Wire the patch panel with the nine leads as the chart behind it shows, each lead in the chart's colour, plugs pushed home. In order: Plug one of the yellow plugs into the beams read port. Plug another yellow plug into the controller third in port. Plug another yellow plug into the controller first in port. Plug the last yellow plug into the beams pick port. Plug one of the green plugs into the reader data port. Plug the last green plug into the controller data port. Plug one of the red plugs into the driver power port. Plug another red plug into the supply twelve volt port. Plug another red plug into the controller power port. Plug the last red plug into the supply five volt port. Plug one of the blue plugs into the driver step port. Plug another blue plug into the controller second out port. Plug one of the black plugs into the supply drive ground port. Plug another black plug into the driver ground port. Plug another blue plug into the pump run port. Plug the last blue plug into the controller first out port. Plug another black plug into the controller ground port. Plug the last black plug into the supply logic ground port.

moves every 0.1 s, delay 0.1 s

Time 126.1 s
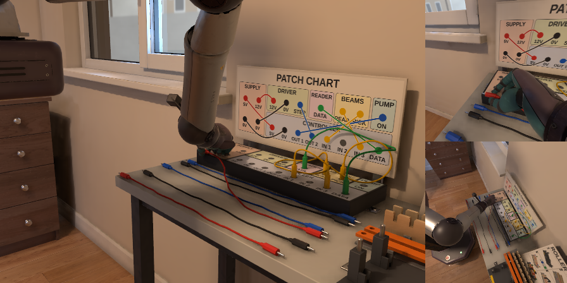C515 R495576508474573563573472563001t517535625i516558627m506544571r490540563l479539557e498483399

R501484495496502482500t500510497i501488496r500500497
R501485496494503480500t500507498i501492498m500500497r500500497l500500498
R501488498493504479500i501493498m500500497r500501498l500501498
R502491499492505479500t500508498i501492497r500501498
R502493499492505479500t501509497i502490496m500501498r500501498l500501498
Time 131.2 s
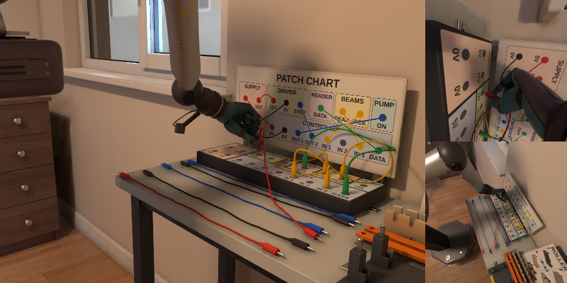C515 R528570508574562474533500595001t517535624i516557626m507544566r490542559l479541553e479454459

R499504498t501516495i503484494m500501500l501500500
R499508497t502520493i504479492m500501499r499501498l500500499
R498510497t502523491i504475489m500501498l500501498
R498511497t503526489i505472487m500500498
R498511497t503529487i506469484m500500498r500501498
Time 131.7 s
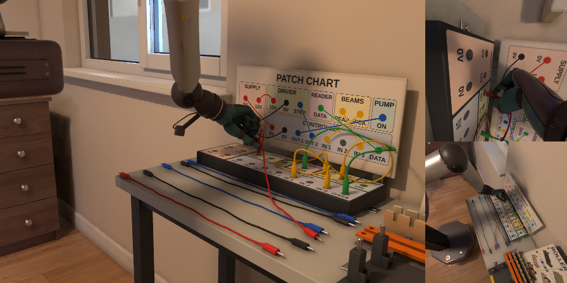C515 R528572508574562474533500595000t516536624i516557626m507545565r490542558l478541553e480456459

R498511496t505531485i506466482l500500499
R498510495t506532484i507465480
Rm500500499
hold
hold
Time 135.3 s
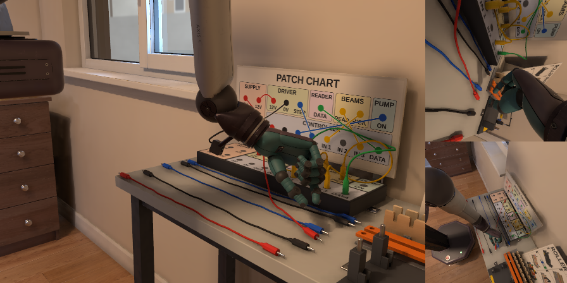C515 R540573415531569435590502544005t515533625i516562625m506544574r490540566l479539559e492447417

R500520496
hold
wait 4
R499499500
R499499501
hold
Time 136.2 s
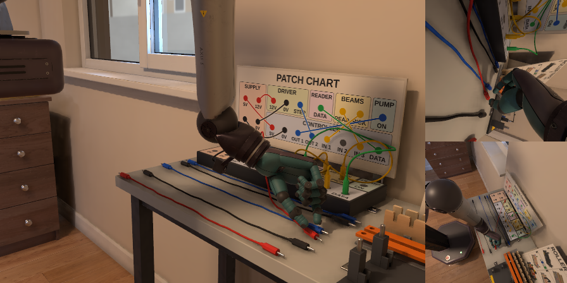C515 R540580413530568433591500541005t515533625i516562625m506544574r490540566l479539559e495456418

hold
R499499500
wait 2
R500501492
R501503486500501499500
R501508487
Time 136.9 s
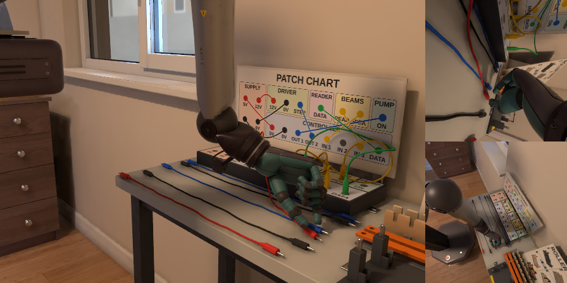C515 R540581411530568433591500541005t515533625i516562625m506544574r490540566l479539559e495456417

R500511494
R500509498
R500505500
R499502501
R498501503
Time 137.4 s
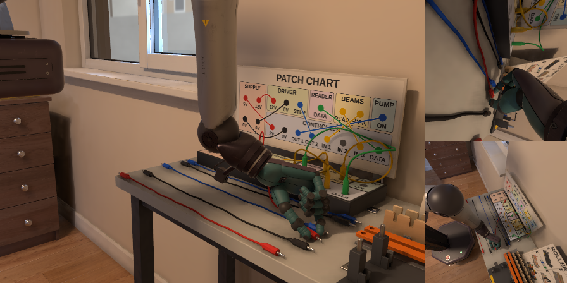C515 R541584410530568433591499540005t515533625i516561625m506544574r490540566l479539559e496459417

R497501505
R496500506
R495499506
R495499506
R497501504e500501500
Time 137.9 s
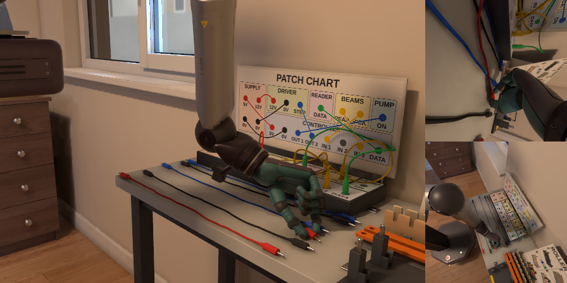C515 R540584412530568433591499540005t515533625i516561625m506544574r490540566l479539559e496460418

R498503502e501504498
hold
hold
hold
Rt500506499i500496500
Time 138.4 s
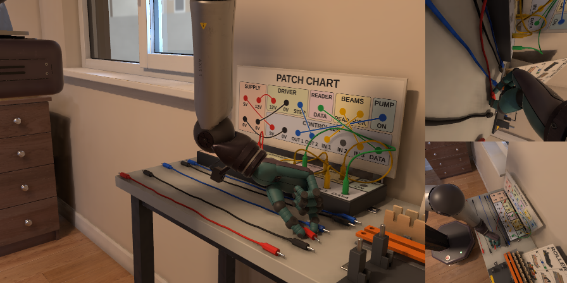C515 R539584413530568433592499540005t515533625i515561625m506544574r490540566l479539559e496461418

hold
Rt500506500i500495500
Rt501502499i500497499
Rt501506498i501493498m500500498r500500499l500500499
R499502499t502510496i502489496m500500497r500500497l501500497
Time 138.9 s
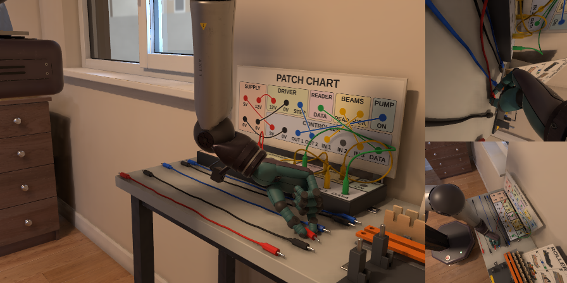C515 R539585413530568433592499540001t514536625i516559626m506544574r490540566l479539559e496461418

R498499499t502511496m500500497
R497488500500499501500t502511497i502488496m500500497r500500497l501501497
R496473503501498501500m500500497r500500497l501500498
R495456509502496500500t501509498i501490497m500500497l500500498
R492447515504493500500t501506498i501494498m500500497r500500497l500500498e482448493
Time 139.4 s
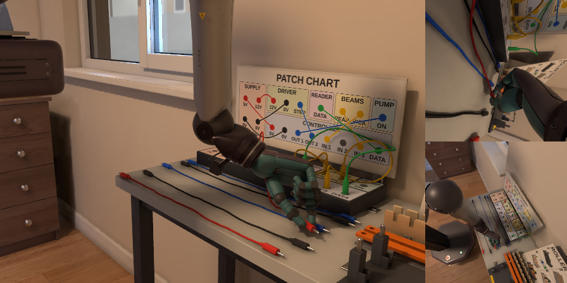C515 R538577414531569435591499543000t515536624i516558625m506544569r490540561l479539555e494453418

R491443522505491499500t501505498i501495498m500500497r500501498e477444492
R493443527507489499500t501506498m500500497l500501499e474447491
R498447533507488497500t501508498i501494498r500502499e474453494
R504452536507488495500t501509498i501492498m500500498l500501499e477463495
R514468540507489492500t501510497i501491497m500500498r500501498
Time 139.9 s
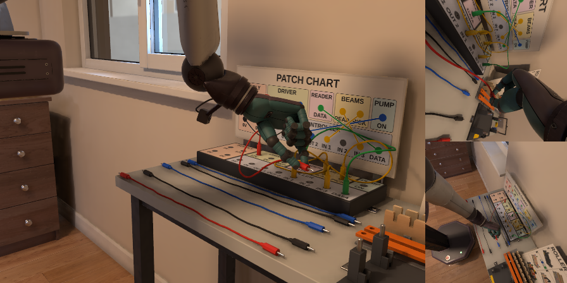C515 R537555426542573446583493555000t515536624i516558625m506544566r490541559l479540553e486434415

R522487542507490490500t501508497i501492497r499501498l500501499
R525515536505493489500t501507498i501493498
R522538528503496489500t501505499i501495499m500500501r500500501
R516552518501499490500t501506498i501494498l500500501e531566516
R511554511500500492500t501508498i501492498e526566513
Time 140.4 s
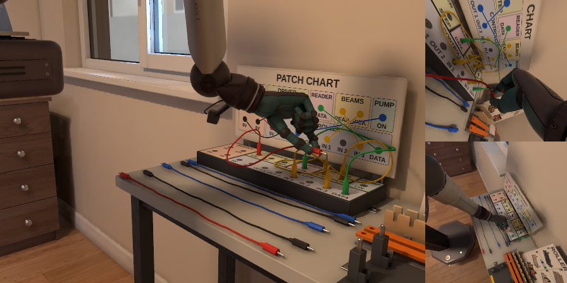C515 R547557442558569457574477563000t515536624i516558626m506544564r490542557l478541552e488438419

R506547505500500495500t501509497i501491497m500500499r500500499l501500500
R502538502500500497500t502510497i502490497r500501498l500500499
R500523500t502511496i502489496
Rt501507498i501493498
Rt501505498i500495498r500500501l501500500
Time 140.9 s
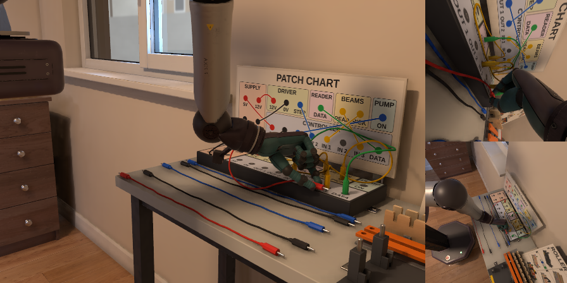C515 R549575444562566457573473563000t515537624i516558626m507544564r490543556l478541552e496461423

Rt501505499m500500501l501500501
Rm500500502r500499502
R499500500t501505499i501496499l500499502
R499501500m500500502r500499502
R500503500m500500502
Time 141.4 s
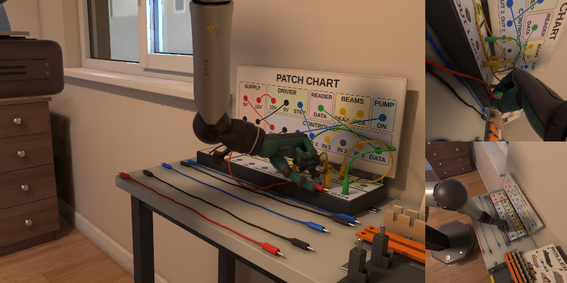C515 R549575444562566457573473563001t515536625i516558625m507544566r490542559l478541553e496461423

R500505500
R500505500t500504499i500496499r500500501l501500501
R499504500i500497499m500499501
Rt502503499m500499502r500500502l501500502
Rt503502500
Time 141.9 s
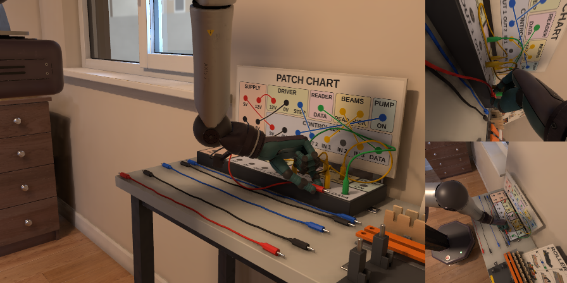C515 R550576445562565457573472563000t514537624i516560626m507544568r490541561l479540555e496463424

Ri500497499m500500502r500499502
Rt502501500l500499501
R499498499501500500500t501503499i501494499m500500502
R498486502504501502500t501507497i502490497m499500500
R496472505508503505500t501509497i502488496m500500497r499501498l500501498
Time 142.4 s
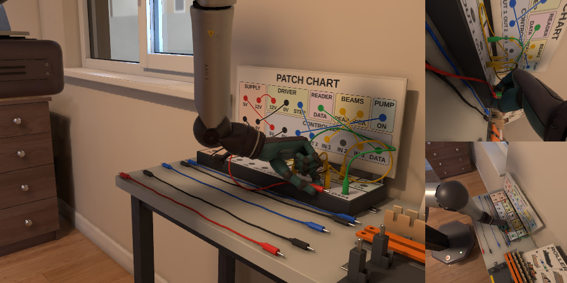C515 R549576445562566457573472563000t515536625i516559626m507543571r491540563l479539557e496463424

R496461508512506508500t501507498i501493498r499500497e490457483
R496458510515508510500t500506499i500496499m500500497r500500497l500501498e487454479
R496459512516509511500t500507498i500495498r500501498l500500498
R495461514516509512500i501495498
R494463517516510512500t501506498
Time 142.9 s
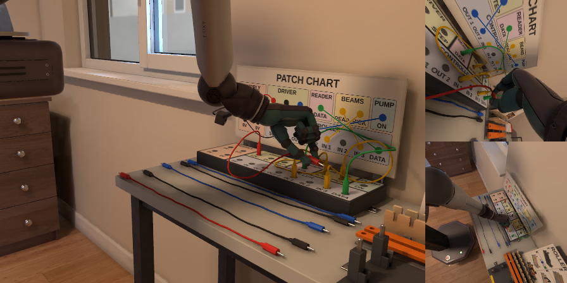C515 R547559450546583468584472547000t515536624i516559625m506544567r490542559l478540554e490443416

R492465519516511512500l501500500
R491467522516512511500e483470495
R490468525516512511500e484474497
R488470528515513510500e485478501
R487472531515514509500
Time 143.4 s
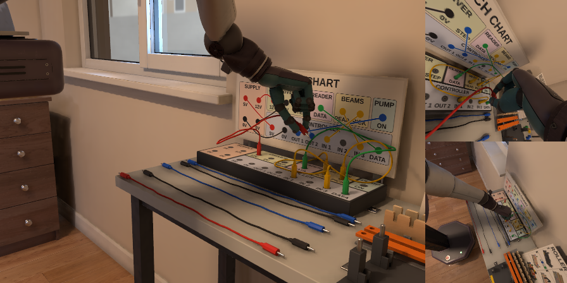C515 R543545460526595483595479524000t515536624i516559625m506544567r490542559l479540553e483429413

R485474534515514508500
R484476535514515507500
R482479536514516506500
R481482538514516505500
R481485540514516503500
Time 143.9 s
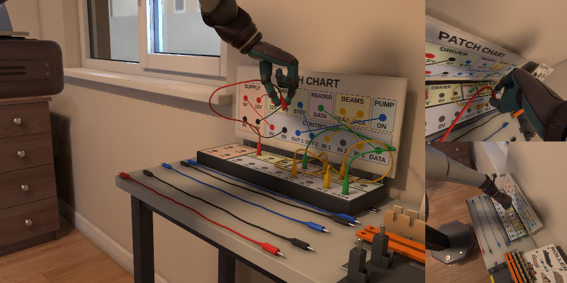C515 R535536477514599500599486497000t515536624i516559625m506544567r490542559l479540553e478424418

R481488539514517502500e501504517
R480492538513517500500e503507519
R481495537513517499500
R482499535514517498500
R483502533514517496500
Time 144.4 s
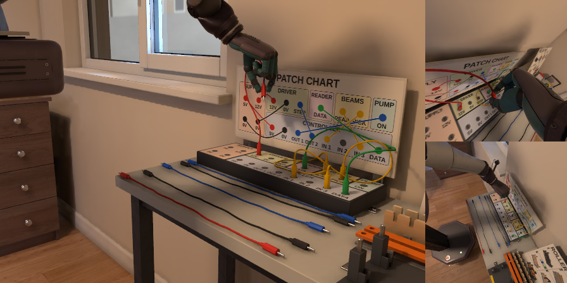C515 R527532493515598516596490472000t515536624i516559625m506544567r490542559l479540553e478425425

R484505530514517495500
R485509528514517494500
R488512526515516494500
R489517523515516493500
R490522520515515492500
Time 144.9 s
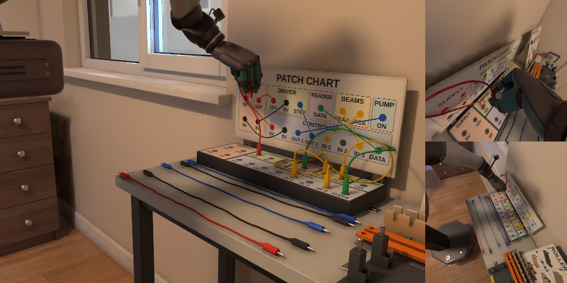C515 R521536508530590533583493444000t515536624i516559625m506544567r490542559l479540553e480434440

R491528517515515492500
R493537514515514492500
R495545511515513492500
R496550508512510493500e506550527
R498551504509507495500
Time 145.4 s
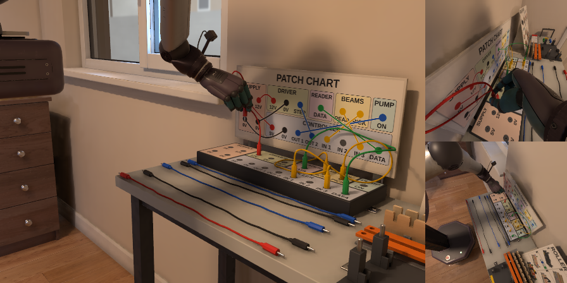C515 R519551515546578542570497428000t515536624i516559625m506544567r490542559l479540553e481447451

R499544501506504497500
R499534499
R499520499501501499500
hold
hold
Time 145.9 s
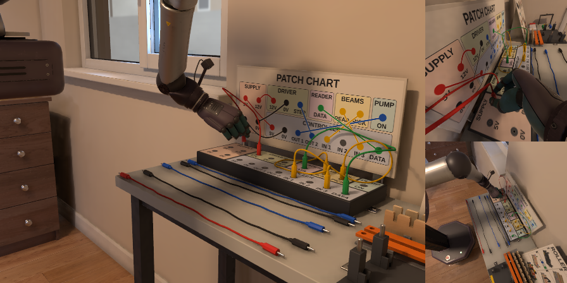C515 R519567516552573545566500425000t515536624i516559625m506544567r490542559l479540553e482463458

hold
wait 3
R501499498
hold
hold
hold
